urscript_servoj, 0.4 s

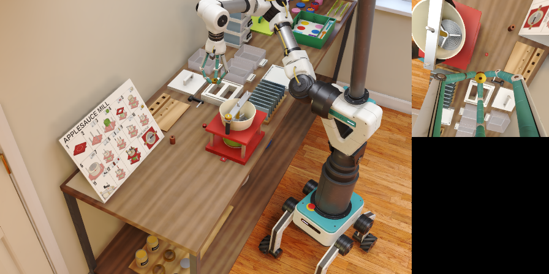R joints 61 130 -31 106 -58 101 -103, 306 -516 1016, 0 -1 -100, 11 -99 1, 23, tips 0 -18 199, 15 9 199, -15 9 199. Torso joints 155. Base. Camera 1375 553 2119, -50 -53 -69, -73 69 0
servoj([1.0625, 2.2650, -0.5363, 1.8428, -1.0180, 1.7636, -1.7907])
rq_move(222)
set_thumb([0.000, -0.018, 0.199])
set_index([0.015, 0.009, 0.199])
set_middle([-0.015, 0.009, 0.199])
set_torso([0.155])
set_base([0.000, 0.000, 0.0000])

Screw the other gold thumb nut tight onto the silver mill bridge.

servoj([1.1572, 2.2643, -0.4333, 2.0261, -0.9318, 1.8323, -2.2353])
rq_move(243)
set_thumb([0.000, -0.009, 0.196])
set_index([0.001, 0.001, 0.194])
set_middle([-0.002, 0.000, 0.195])
set_base([0.000, 0.000, 0.0002])
